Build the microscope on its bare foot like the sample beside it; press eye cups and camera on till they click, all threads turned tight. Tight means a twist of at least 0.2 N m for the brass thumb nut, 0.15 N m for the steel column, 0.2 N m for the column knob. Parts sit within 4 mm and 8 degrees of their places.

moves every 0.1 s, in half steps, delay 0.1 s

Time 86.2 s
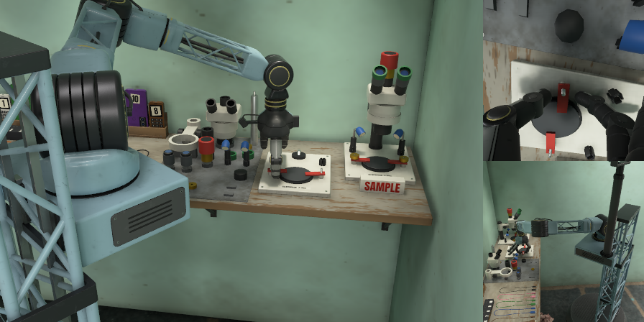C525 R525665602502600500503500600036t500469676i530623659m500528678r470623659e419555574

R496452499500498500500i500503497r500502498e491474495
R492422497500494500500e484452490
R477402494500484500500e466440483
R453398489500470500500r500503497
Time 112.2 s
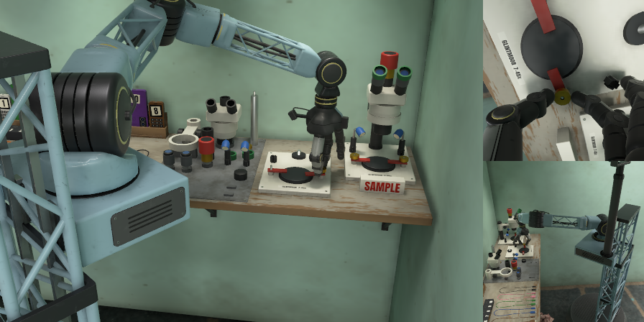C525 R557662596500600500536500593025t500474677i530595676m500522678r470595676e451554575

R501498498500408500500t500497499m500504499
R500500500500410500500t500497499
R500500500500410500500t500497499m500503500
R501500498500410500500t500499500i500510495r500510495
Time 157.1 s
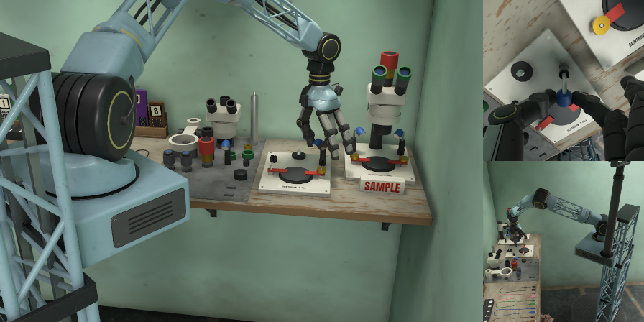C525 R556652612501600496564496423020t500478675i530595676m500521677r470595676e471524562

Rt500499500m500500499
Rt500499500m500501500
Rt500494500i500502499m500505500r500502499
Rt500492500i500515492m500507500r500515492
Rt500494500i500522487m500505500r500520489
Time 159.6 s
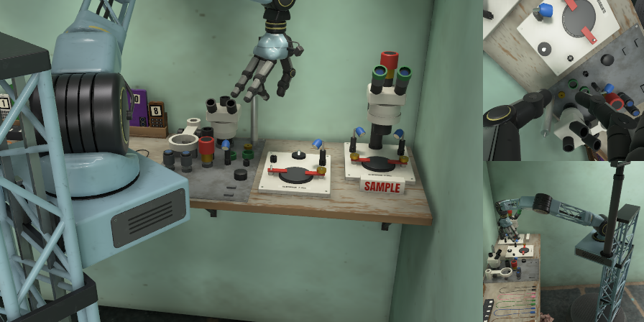C525 R524620635499600499419499442035t500470676i530625657m500528678r470622659e437521566

R463480584501566498500
R465482585501566498500
R465488585501564498500
R467504577500560500500e520562520
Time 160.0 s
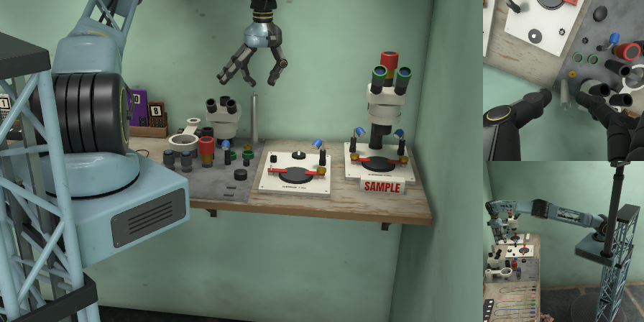C525 R516616652500600499401500484035t500470676i530625657m500528678r470622659e436530569

R472524571500554500500
R483536547502536501500
R494534521502516501500
R500520500
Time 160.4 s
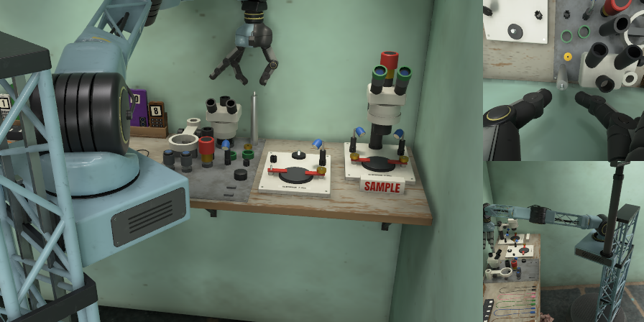C525 R511621665500600499401500516035t500470676i530625657m500528678r470622659e441543573

R501508498502500501500
hold
hold
hold
R503514499503500499500
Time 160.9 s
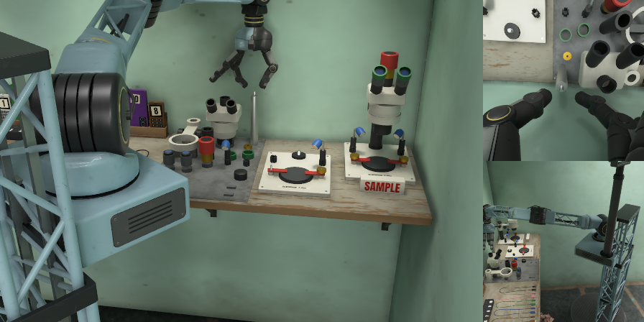C525 R511622665500600499401500516035t500470676i530625657m500528678r470622659e441543573

R503528497
R501544496
R501548498
R500544500
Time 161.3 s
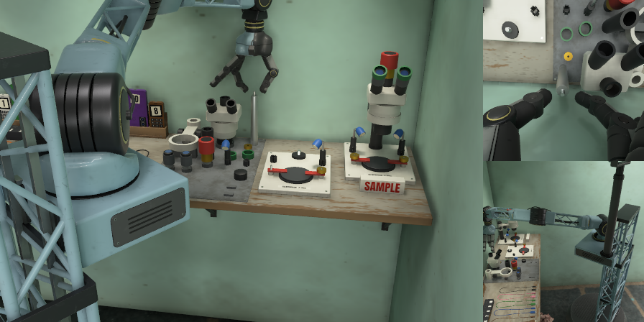C525 R511628664500600500401500516035t500470676i530625657m500528678r470622659e440546574

R500534500
hold
R501506498
hold
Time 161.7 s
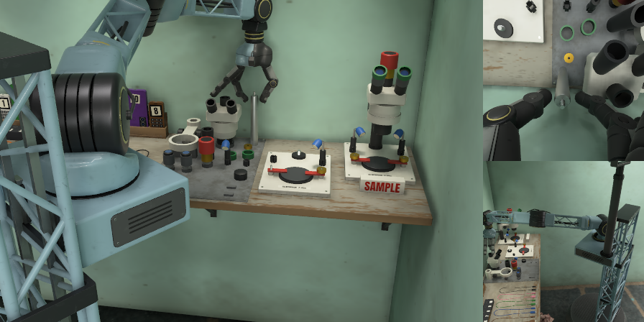C525 R511634664500600500401500516035t500470676i530625657m500528678r470622659e440548574

hold
hold
Rt500503500m500498500r500502498
Rt500505500m500496500
hold
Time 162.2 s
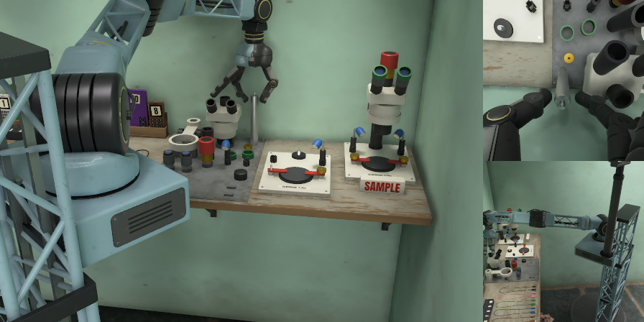C525 R511634664500600500401500516034t500471676i530625657m500528677r470622660e439548574

Rt500504500m500496500r500503497
Rt500504500m500496500
Rt500504500
Rt500505500m500496500
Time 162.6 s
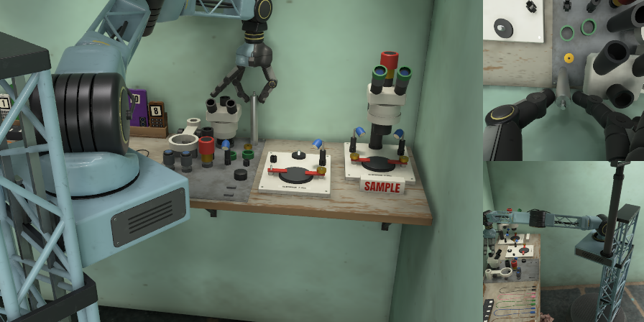C525 R511634664500600500401500516024t500476676i530625657m500523678r470621661e439548574

Rt500501500m500500501
Rt500507497i500497503m500489496r500502498
Rt500514494i500493506m500477490r500499501
Rt500520491i500493506m500469485r500495504
Rt500519492i500492506m500471486r500493505
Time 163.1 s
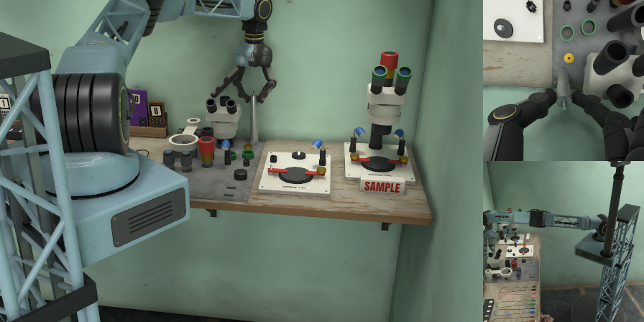C525 R511634664500600500401500516020t500478675i530622659m500521677r470619662e439548574

R500488500i500492506m500470487r500492506
R500472500i500492506r500492505
R509444493500494500500i500492505r500492505
R520416480500482500500i500492505r500494504
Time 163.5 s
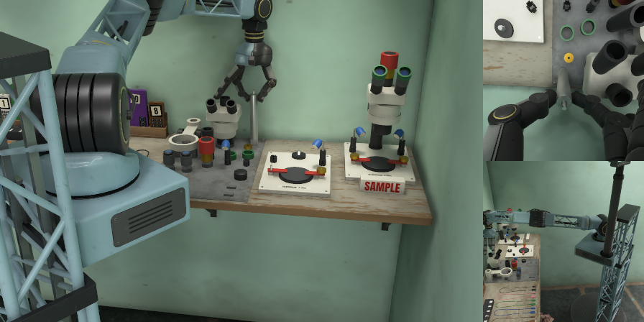C525 R511631664500600500401500516019t500479675i530611668m500520677r470609669e439546574

R540412461500464500500i500492505r500493504e513428481
R556434446500444500500i500492505e529414474
R568462436500432500500e535422474
R574486433500430500500i500497501r500497501
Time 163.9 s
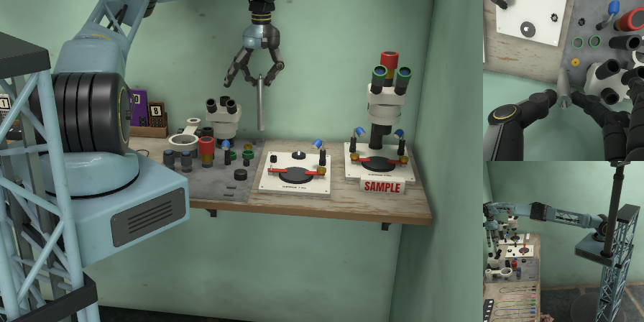C525 R518618658500600501400500493019t500479675i530603673m500520677r470602673e442534571

R572500433500430500500
R572510433498430499500i500499500r500497501
R572512431498430499500i500497501m500470486r500496502
R569516434500434500500i500496502r500496502
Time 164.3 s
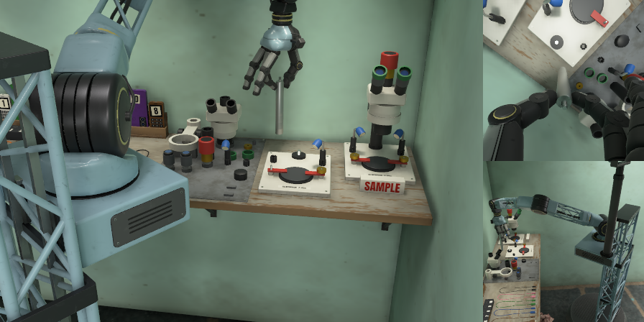C525 R532617644500600501415500447019t500479675i530599674m500520677r470599675e449525567

R559518443501442498500
R546518457501456498500
R523520477500474500500
R510516491500490500500
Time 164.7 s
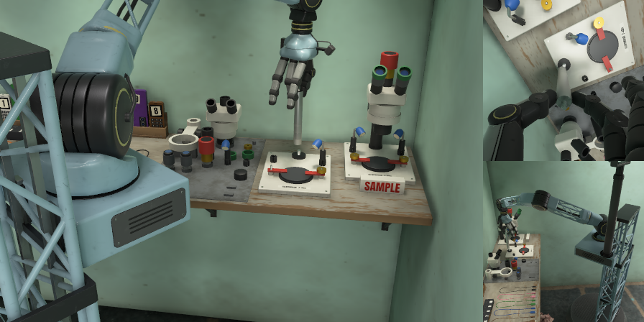C525 R544621632500600501443501418019t500479675i530596676m500520677r470595676e455521565

hold
hold
hold
hold
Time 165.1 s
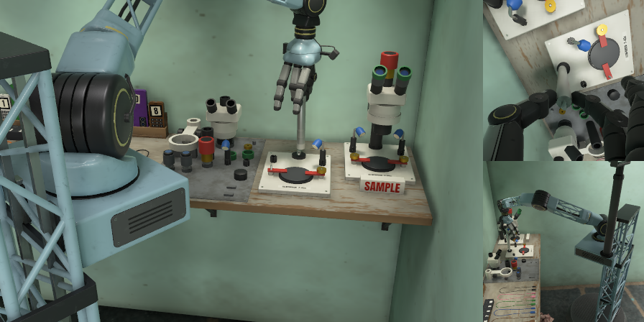C525 R546624631500600501447501415019t500479675i530595676m500520677r470595676e457522565

R500498500
R499498502497500503500
R500500504494500504500
R502504505494500504500
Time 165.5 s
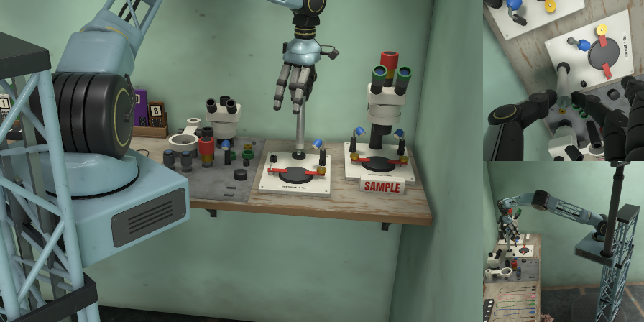C525 R545624632499600499447499415019t500479675i530595676m500520677r470595676e458523565

R499508502
R500506500
R501508498
R501508498
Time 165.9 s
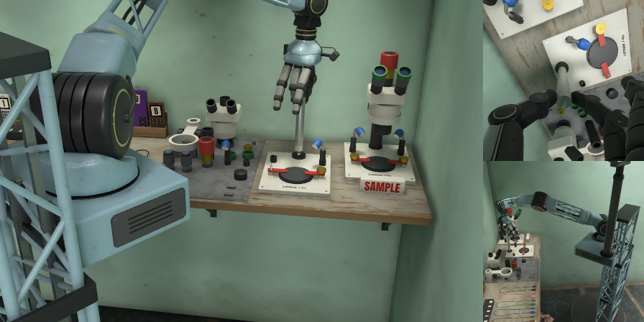C525 R545626632497600497447496415019t500479675i530595676m500520677r470595676e459525566

R500498500
R500496500
hold
hold
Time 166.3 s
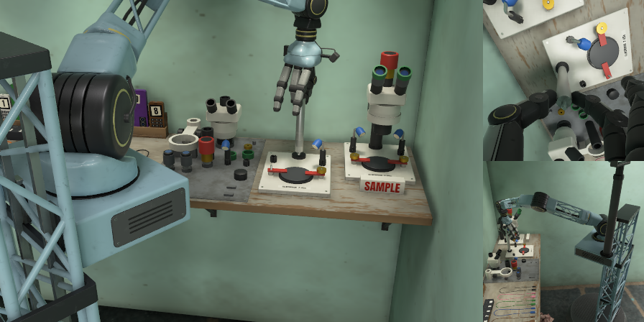C525 R546626633497600497447496415019t500479675i530595676m500520677r470595676e459525566

hold
hold
hold
R501496498
R501494498
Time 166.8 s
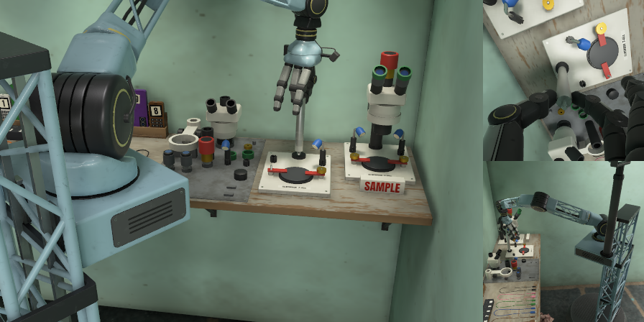C525 R546626632497600498447496415019t500479675i530595676m500520677r470595676e459525566

hold
R499494497501500498500
R499500497
R498504499
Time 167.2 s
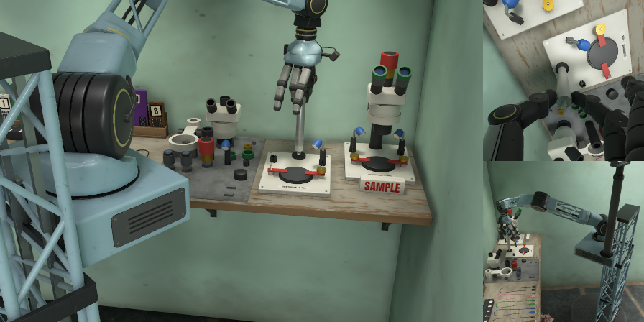C525 R545625632498600498447497415019t500479675i530595676m500520677r470595676e458525566

R500508500
R500508500
R501504498
hold
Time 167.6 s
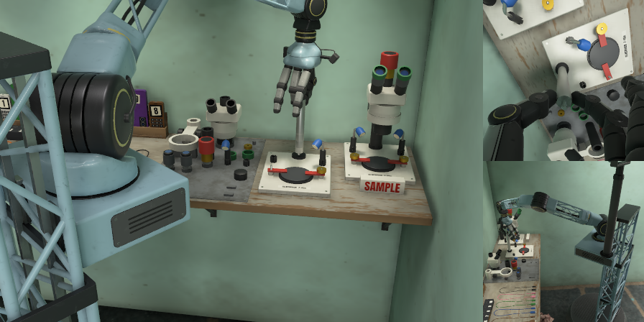C525 R545627632498600498447497415019t500478675i530595676m500520677r470595676e458525566

hold
R499496497501538498500
R497496497504576495500
R497496497504596495500e462516511
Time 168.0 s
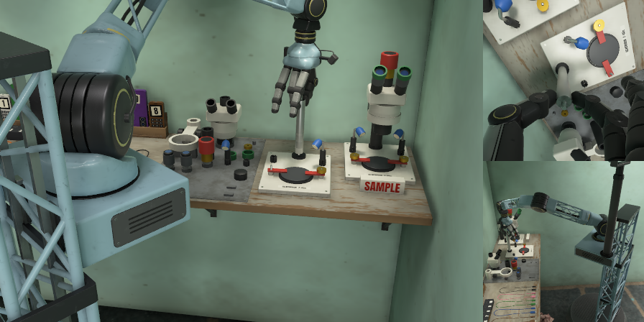C525 R545627632499600499428499430019t500478675i530595676m500520677r470595676e456526567

R497496497501594498500
R499496497500592500500
R499496497500592500500
R498496499500592500500
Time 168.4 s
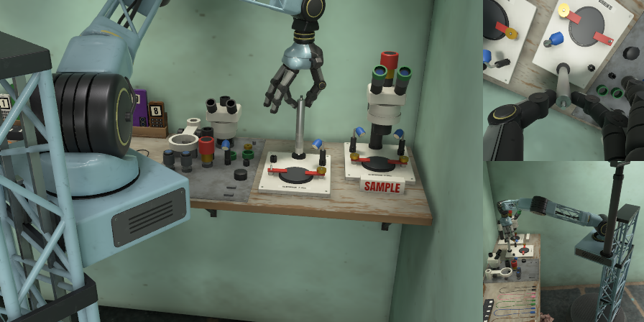C525 R545627632500600500402500480019t500478675i530595676m500520677r470595676e452530568

R498496499500590500500
R498496499500590500500
R498496499500590500500
R498496499500590500500
